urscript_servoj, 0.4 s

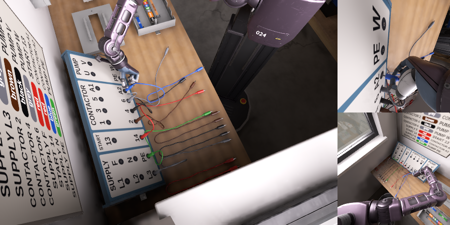R joints 26 86 -53 78 -53 62 -21, 393 -459 78, 74 30 -60, -67 40 -62, 1, tips 14 32 90, 15 51 93, 5 38 53, -9 35 47, -18 35 43. Torso joints 744. Base. Camera 750 -200 958, -33 -7 -94, -32 95 4
servoj([0.4561, 1.4997, -0.9279, 1.3565, -0.9191, 1.0742, -0.3618])
rq_move(253)
set_thumb([0.014, 0.032, 0.090])
set_index([0.015, 0.051, 0.093])
set_middle([0.005, 0.038, 0.053])
set_ring([-0.009, 0.035, 0.047])
set_little([-0.018, 0.035, 0.043])
set_torso([0.744])
set_base([0.000, 0.000, 0.0000])

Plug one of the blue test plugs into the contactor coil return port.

servoj([0.4585, 1.4955, -0.9255, 1.3502, -0.9226, 1.0782, -0.3620])
rq_move(255)
set_thumb([0.019, 0.055, 0.073])
set_index([0.021, 0.026, 0.071])
set_middle([0.005, 0.038, 0.052])
set_ring([-0.009, 0.036, 0.047])
set_base([0.000, 0.000, 0.0004])
